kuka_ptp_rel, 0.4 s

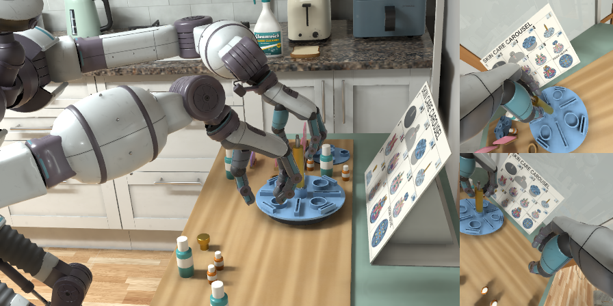R joints 134 61 -91 102 -99 64 -153, 802 -293 213, -1 0 -100, 95 30 -1, 38, tips 21 29 153, 34 87 155, 9 87 155. L joints 124 30 -84 96 56 -81 67, 847 7 166, 1 1 -100, -100 2 -1, 29, tips 22 -33 153, 33 -83 155, 9 -82 154. Torso joints 330. Base. Camera 963 -1377 821, -18 89 -42, 98 16 -8

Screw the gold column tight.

R: PTP_REL {A1 -0.06, A2 0.03, A3 -0.03, A4 0.06, A5 -0.06, A6 -0.05, A7 0.05}
L: PTP_REL {A1 2.52, A2 -10.21, A3 -3.82, A4 -9.71, A5 2.34, A6 -23.95, A7 37.59}
L: GRIP(29.6)
SET_torso({t1 0.8})
